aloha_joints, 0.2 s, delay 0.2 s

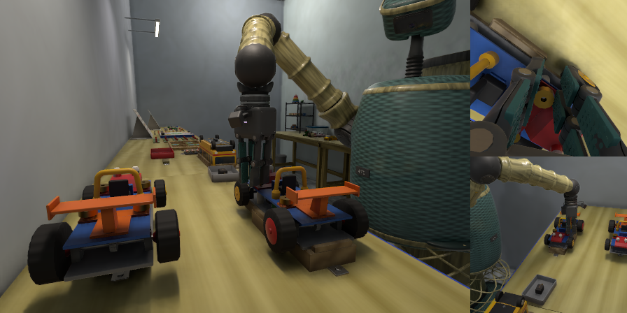R joints 136 7 59 104 -46 -63 46, 604 156 106, 0 0 -100, 45 -89 0, 22. Torso joints 402. Camera 758 681 246, -21 -96 -18, -98 21 0
[2.372, 0.127, 1.024, 1.815, -0.804, -1.106, 0.802, 0.20, 0.402]

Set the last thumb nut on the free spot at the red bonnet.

[2.422, 0.103, 0.965, 1.818, -0.738, -1.064, 1.045, 0.10, 0.401]
